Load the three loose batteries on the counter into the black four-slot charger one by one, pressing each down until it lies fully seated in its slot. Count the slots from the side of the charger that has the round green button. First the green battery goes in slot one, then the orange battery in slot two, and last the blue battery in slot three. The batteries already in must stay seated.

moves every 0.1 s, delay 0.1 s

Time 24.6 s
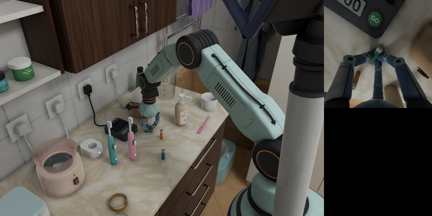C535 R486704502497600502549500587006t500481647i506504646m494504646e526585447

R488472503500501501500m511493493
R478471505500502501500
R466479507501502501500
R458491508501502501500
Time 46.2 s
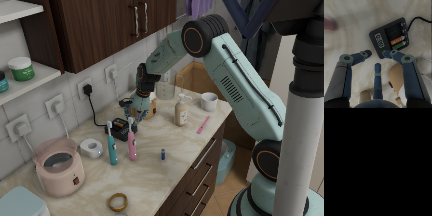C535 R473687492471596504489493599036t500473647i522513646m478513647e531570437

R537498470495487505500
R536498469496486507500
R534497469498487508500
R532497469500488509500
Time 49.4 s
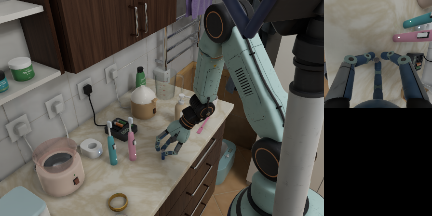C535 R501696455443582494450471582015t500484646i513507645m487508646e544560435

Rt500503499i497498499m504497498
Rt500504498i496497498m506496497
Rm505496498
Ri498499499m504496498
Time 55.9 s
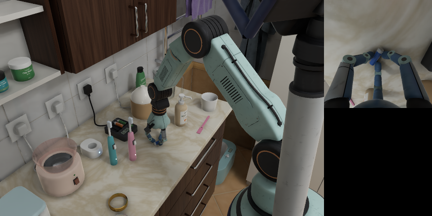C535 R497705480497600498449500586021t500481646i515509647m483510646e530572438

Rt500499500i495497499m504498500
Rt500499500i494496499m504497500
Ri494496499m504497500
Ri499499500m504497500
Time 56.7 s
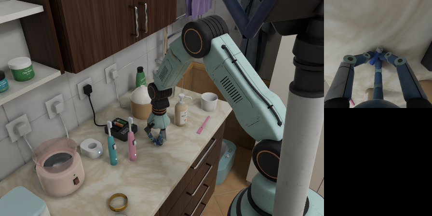C535 R497704480497600498449500586012t500481647i510507647m491506648e530572438

Rt500506497i493495496m506495496
Rt500509496i489493494m510493493
R500499501t500511495i489493493m511492492
R498492505500502500500t500510496
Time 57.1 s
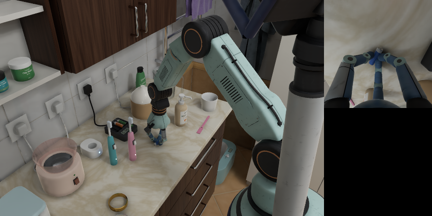C535 R497704480497600498449500586007t500481647i506505646m494505646e530572438

R495486511500506500500
R488483514500511500500
R481484514500514501500
R478486512500516501500
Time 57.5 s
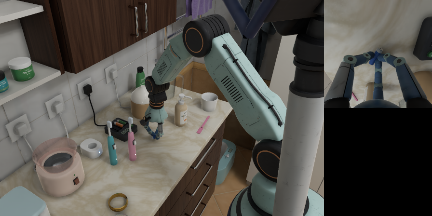C535 R493698485497600499460500592007t500482647i506504645m494505646e530571438

R478489510500516500500
R477490509500517500500
R476491507500517501500
R476492506500516501500
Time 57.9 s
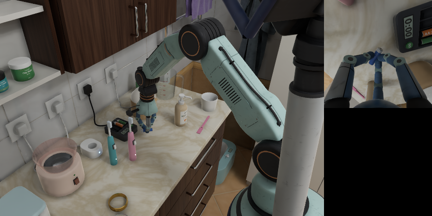C535 R483694490496600500485500599007t500482647i506504645m494505646e528574438

R476493506500516501500
R476494506500516501500
R476494505500516501500
R477495505500516501500
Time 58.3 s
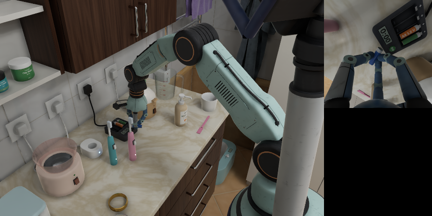C535 R472690492496600501510500600007t500482647i506504645m494505646e524578438

R476495505500516501500
R475497505500516501500
R476498506500516501500
R475502507500516501500
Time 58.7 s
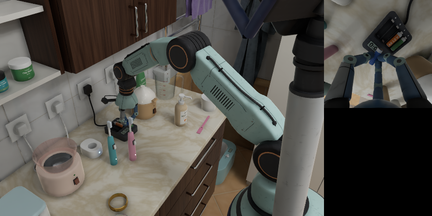C535 R461689495495600502534500594007t500482647i506504645m494505646e519583439

R475505509500516502500
R481510512500512501500
R488513512501506501500
R494509508
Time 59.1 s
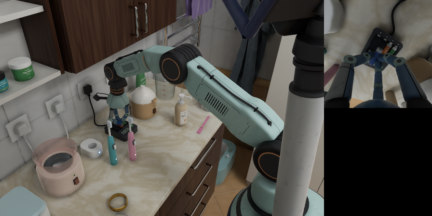C535 R452692499495600503553500585007t500482647i506504645m494505646e514594441

hold
hold
hold
R500504500500501500500m509493494
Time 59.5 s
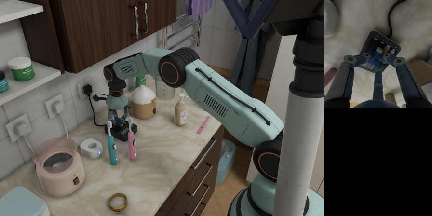C535 R451693501494600504553500585007t500482647i506504645m494505646e513598442

R499507500t500509497i495496497m506495496
R499506500t500506499i501500500m499499499
R500504500t500505500i505502501m495502501
Ri506502501m494502501
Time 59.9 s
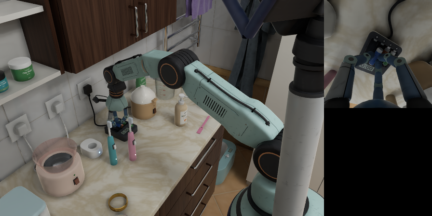C535 R451696501494600504554500584008t500482648i507506646m493506646e513599443

R500501500t500505499i506501501m494501501
Rt500505498m495500500
Rt500501499i501500500m499500500
hold
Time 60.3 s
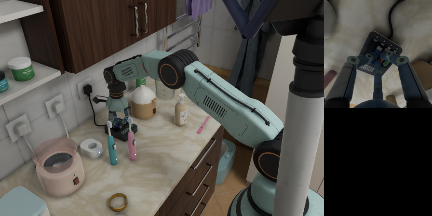C535 R451696501494600504554500584012t500487646i513507647m487507647e513599443

hold
Rt500498501i501501500m500501500
Rt500498500
Rt500498500
Rm499500500
Rt500496500i503501500m497501500
Rt500497500
Ri502501500
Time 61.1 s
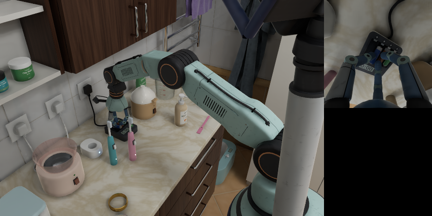C535 R451696501494600504554500584016t500484646i514508647m486508647e513599443

hold
hold
hold
R501493498503493502500
R502487497506486504500t500505500i495498500m505497500
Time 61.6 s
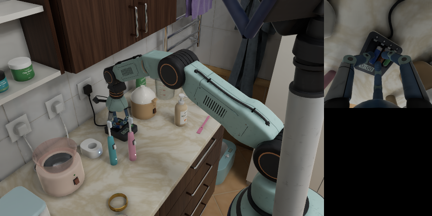C535 R451696501494600504553500585021t500482646i516509647m484509647e513599443

R503489496506485504500
R502497497505487504500t500505500i495497500m505497500
R501500498505487504500t500505500i495497500m505497500
R502500497505487503500t500505500i495497500m505497500
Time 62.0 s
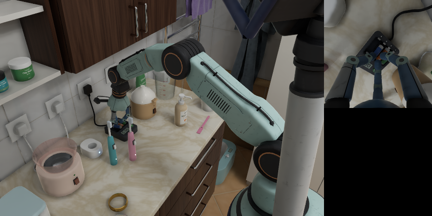C535 R451692500485598511533495594010t500487646i511507647m489506647e516589440

R502500497506488503500t500505500i495497499m505497499
R502500498506488504500t500505500i495497499m505497499
R502500498505488504500t500505500i496497500
R502501498505488503500t500503499i496497498m505497498
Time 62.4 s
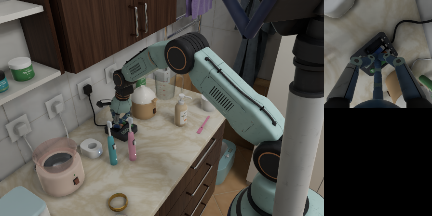C535 R452692498478596516515488598000t500492647i507504647m493504647e518584438

R501503499503493502500t500504497i494496496m507496496
R500505500t500505497i493496496
R497506501
R496505502m507496497
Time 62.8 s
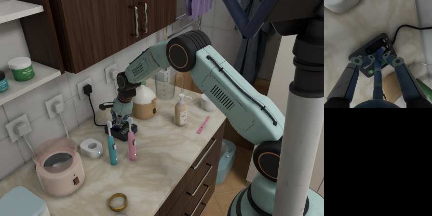C535 R452694498474595517507484599000t500492647i506504647m494503647e519582438

R497505502
R498506502t500507497i491495495m509494495
R498508501t500512494i485491490m515491490
R499510500t500514492i481489487m519488487
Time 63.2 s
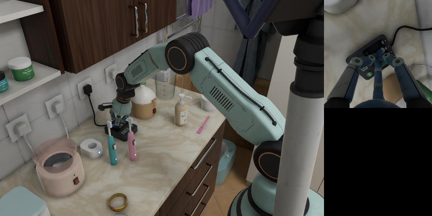C535 R451695499473595517507484598000t500493647i506504647m494504648e518584438

R500510500
hold
hold
R500495500
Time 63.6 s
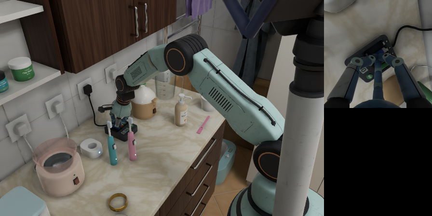C535 R451697499474595517507484599000t500494646i506503647m495504647e517586439

R501487500i482490488m518489488
R505475497502500503500t500504496i491495493m509494493
R510466494505500507500t500489499i508504498m492504498
R516465490505500508500t500481500i518511499m482510499
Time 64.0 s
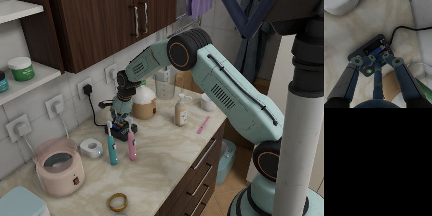C535 R452689498470594519508482598000t500492646i506503647m494503647e520581437

R520469487505500508500t500484501i519512501m481511501
R522472486504500507500t500485501m484509501
R523474486504500506500
R520480488503500505500i503502500
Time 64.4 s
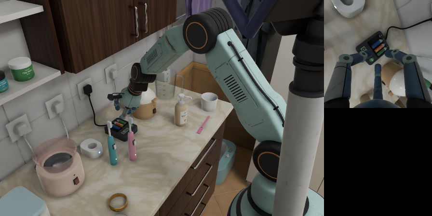C535 R460675493459588526510476597040t500473647i524514647m476514647e530565429

R515487492502500503500
R508494496501500502500
hold
R500500500
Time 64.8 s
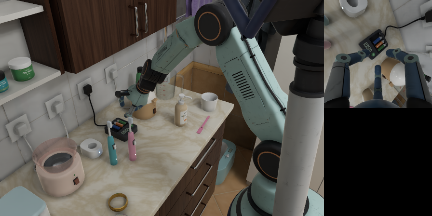C535 R466670490455585529512473596045t500470647i526515647m474515646e536557424

hold
hold
hold
hold
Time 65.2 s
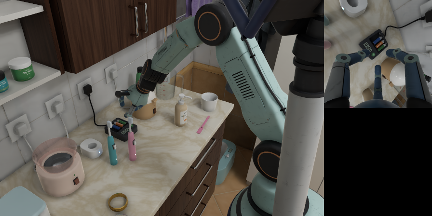C535 R466670490455585529512474596045t500470647i526515647m473515646e536557424

hold
hold
hold
hold
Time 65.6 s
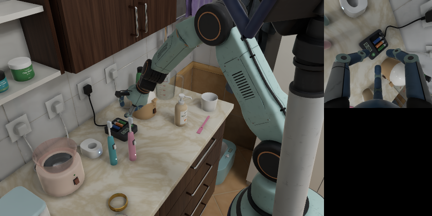C535 R465670490455585529511474596045t500470647i526515647m473515646e536557424

hold
hold
hold
hold
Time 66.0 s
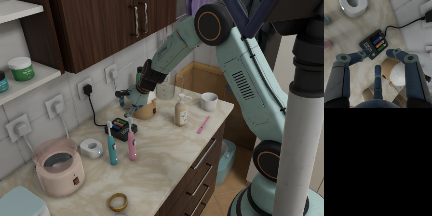C535 R465670490455585529511474596045t500470647i526515647m473515646e536557424

done
